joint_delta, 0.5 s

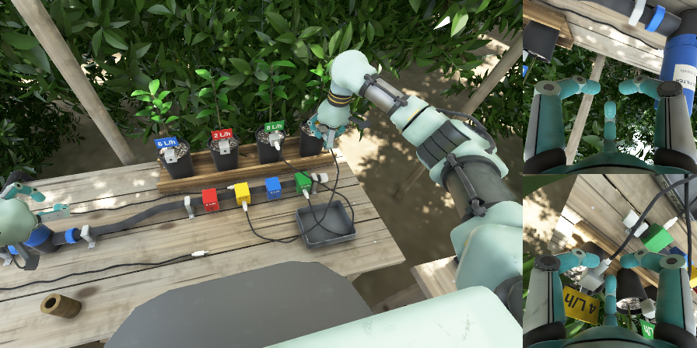R joints 65 40 -57 73 106 -119 -33, 593 -341 163, 4 0 -100, -15 99 -1, 32, tips 0 -25 133, 21 12 132, -19 12 132. L joints 1 53 4 126 66 -83 8, 494 394 204, 74 -7 -67, -47 66 -58, 30, tips 0 23 133, 20 -12 132, -20 -11 133. Torso joints 473. Base. Camera 103 -16 683, 61 -15 -78, -23 -97 0

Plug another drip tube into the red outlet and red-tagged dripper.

R569544405699611454842499t500501499i500500500m498500501 L480614523462630402639500t500500500i500500500m500499500 B499500499
